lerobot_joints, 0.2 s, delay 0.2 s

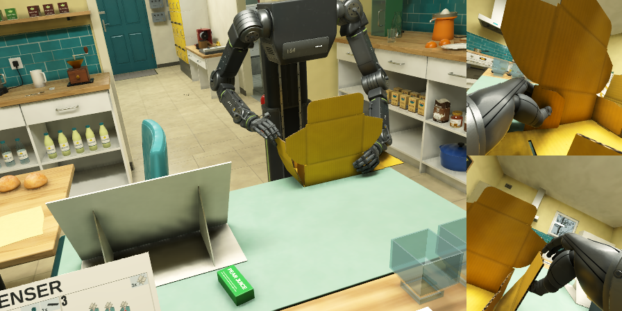R joints -45 15 6 121 -18 11 50, 349 -236 151, 72 30 -63, 68 -14 72, 57, tips 11 4 104, 18 74 105, 3 74 105, -11 74 102, -24 76 91. L joints 11 20 -46 65 -12 30 90, 459 4 43, 10 -92 -38, -92 6 -38, 0, tips 16 -37 100, 17 -53 104, 5 -48 103, -10 -46 101, -24 -50 92. Torso joints 803. Base. Camera 1531 -677 636, -90 21 -39, 28 95 -11
{"right_j1.pos": -45.1, "right_j2.pos": 14.9, "right_j3.pos": 6.0, "right_j4.pos": 121.2, "right_j5.pos": -17.6, "right_j6.pos": 11.4, "right_j7.pos": 49.5, "right_grip.pos": 71, "right_thumb_x.pos": 11.3, "right_thumb_y.pos": 4.5, "right_thumb_z.pos": 104.4, "right_index_x.pos": 17.9, "right_index_y.pos": 74.5, "right_index_z.pos": 105.4, "right_middle_x.pos": 3.4, "right_middle_y.pos": 74.3, "right_middle_z.pos": 105.1, "right_ring_x.pos": -10.7, "right_ring_y.pos": 74.4, "right_ring_z.pos": 102.4, "right_little_x.pos": -23.6, "right_little_y.pos": 76.4, "right_little_z.pos": 91.3, "left_j1.pos": 11.2, "left_j2.pos": 20.3, "left_j3.pos": -46.3, "left_j4.pos": 65.3, "left_j5.pos": -12.2, "left_j6.pos": 30.3, "left_j7.pos": 89.9, "left_grip.pos": 0, "left_thumb_x.pos": 15.6, "left_thumb_y.pos": -37.4, "left_thumb_z.pos": 100.5, "left_index_x.pos": 16.6, "left_index_y.pos": -52.5, "left_index_z.pos": 104.4, "left_middle_x.pos": 5.0, "left_middle_y.pos": -48.0, "left_middle_z.pos": 103.3, "left_ring_x.pos": -10.4, "left_ring_y.pos": -45.9, "left_ring_z.pos": 101.4, "left_little_x.pos": -23.7, "left_little_y.pos": -50.4, "left_little_z.pos": 92.2, "t1.pos": 802.5, "forward.pos": 0.0, "left.pos": 0.0, "turn_left.pos": 0.0}

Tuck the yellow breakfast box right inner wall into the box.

{"right_j1.pos": -35.3, "right_j2.pos": 24.1, "right_j3.pos": -4.1, "right_j4.pos": 107.3, "right_j5.pos": -19.3, "right_j6.pos": 19.1, "right_j7.pos": 55.2, "right_grip.pos": 70, "right_thumb_x.pos": 13.3, "right_thumb_y.pos": 5.5, "right_thumb_z.pos": 104.4, "right_index_x.pos": 17.8, "right_index_y.pos": 74.4, "right_index_z.pos": 104.6, "right_middle_x.pos": 3.4, "right_middle_y.pos": 73.8, "right_middle_z.pos": 105.0, "right_ring_x.pos": -10.7, "right_ring_y.pos": 74.3, "right_ring_z.pos": 102.3, "right_little_x.pos": -23.6, "right_little_y.pos": 76.5, "right_little_z.pos": 91.5, "left_j1.pos": 11.2, "left_j2.pos": 20.0, "left_j3.pos": -46.3, "left_j4.pos": 64.5, "left_j5.pos": -12.3, "left_j6.pos": 30.8, "left_j7.pos": 89.7, "left_grip.pos": 0, "left_thumb_x.pos": 11.2, "left_thumb_y.pos": -60.6, "left_thumb_z.pos": 86.4, "left_index_x.pos": 16.3, "left_index_y.pos": -29.8, "left_index_z.pos": 92.4, "left_middle_x.pos": 4.1, "left_middle_y.pos": -37.7, "left_middle_z.pos": 98.0, "left_ring_x.pos": -10.4, "left_ring_y.pos": -45.9, "left_ring_z.pos": 100.6, "left_little_x.pos": -23.6, "left_little_y.pos": -50.4, "left_little_z.pos": 92.2, "t1.pos": 803.1, "forward.pos": 0.0, "left.pos": 0.0, "turn_left.pos": 0.0}
